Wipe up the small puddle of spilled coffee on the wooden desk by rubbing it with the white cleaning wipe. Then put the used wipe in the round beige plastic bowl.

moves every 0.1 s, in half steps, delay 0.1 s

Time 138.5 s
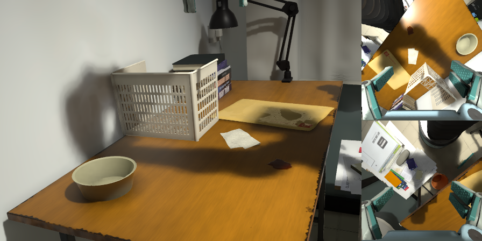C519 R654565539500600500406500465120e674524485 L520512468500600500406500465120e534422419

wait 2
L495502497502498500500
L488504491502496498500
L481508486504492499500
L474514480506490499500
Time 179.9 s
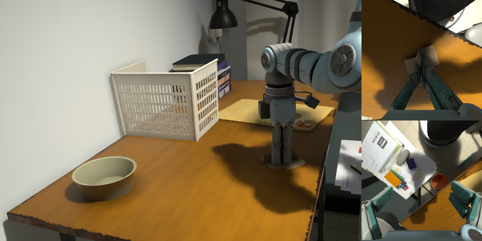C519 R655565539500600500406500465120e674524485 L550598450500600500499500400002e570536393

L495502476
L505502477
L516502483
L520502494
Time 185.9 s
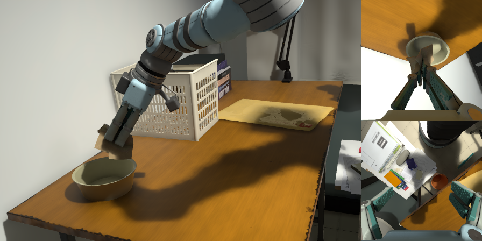C519 R654565539500600500406500465120e674524485 L457571436442580513496513401002e531505387

L476500497502500511500
L492500498
hold
hold
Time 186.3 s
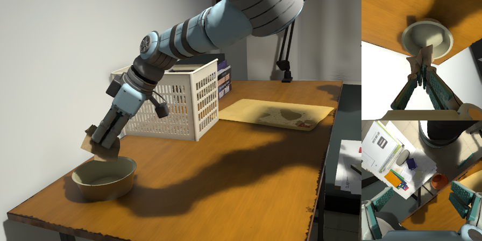C519 R654565539500600500406500465120e674524485 L452571435437576514495514401002e532507390

L500524500
L500548500
L500562500
L500566500498500502500
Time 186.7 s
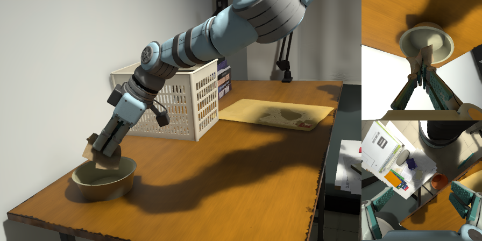C519 R654565539500600500406500465120e674524485 L452577435437577514495514401002e533510393

L502558500
L504544501
L502524500
L502508500
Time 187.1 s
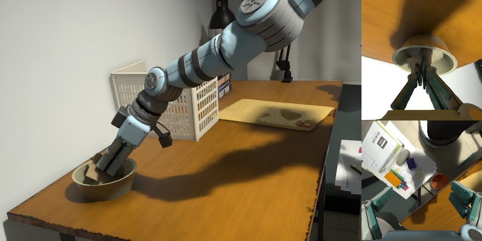C519 R654565539500600500406500465120e674524485 L452588435437576514494513401002e536515403

hold
hold
L500498500500500500510
L500496500500500500531
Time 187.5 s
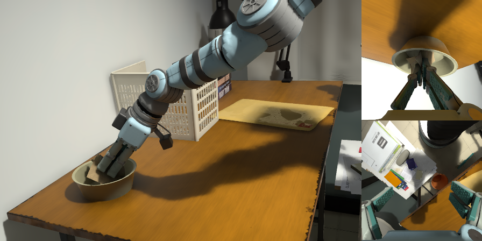C519 R654565539500600500406500465120e674524485 L452588435437576513495513401002e536515405

L500494498
L502488498500500498534
L506474499
L509460498500500500517
